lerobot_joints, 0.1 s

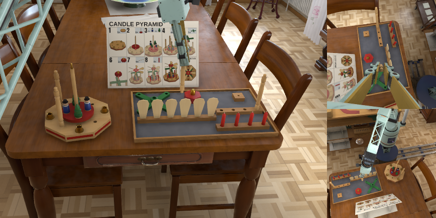R joints 34 39 82 -16 55 -98, 737 -564 1007, -5 -24 -97, -96 29 -2, 16. Torso joints 33. Base. Camera -358 -345 1544, 82 -11 -57, -11 -99 4
{"j1.pos": 33.8, "j2.pos": 39.1, "j3.pos": 81.6, "j4.pos": -15.8, "j5.pos": 55.1, "j6.pos": -98.0, "grip.pos": 9, "t1.pos": 33.5, "forward.pos": 0.0, "left.pos": 0.0, "turn_left.pos": 0.0}

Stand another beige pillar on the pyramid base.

{"j1.pos": 30.6, "j2.pos": 37.5, "j3.pos": 84.4, "j4.pos": -14.7, "j5.pos": 55.8, "j6.pos": -94.5, "grip.pos": 5, "t1.pos": 33.5, "forward.pos": 0.0, "left.pos": 0.0, "turn_left.pos": 0.0}
